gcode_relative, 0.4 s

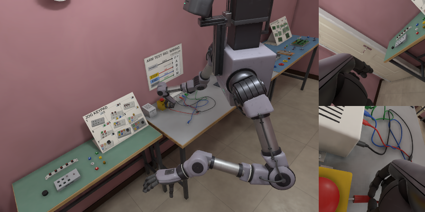R 363 -519 35, 30 17 -94, -94 -13 -33, 0, tips 14 37 108, 21 51 110, 5 44 68, -11 41 61, -27 38 55. L 442 383 263, 43 27 -86, -89 26 -37, 96, tips 15 12 123, 26 -105 124, 5 -106 125, -16 -106 122, -40 -102 103. Base. Camera 351 886 1067, 5 -82 -58, -99 2 -12

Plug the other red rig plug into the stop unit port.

T1 G91 G1 X5.6 Y-6.9 Z0.2
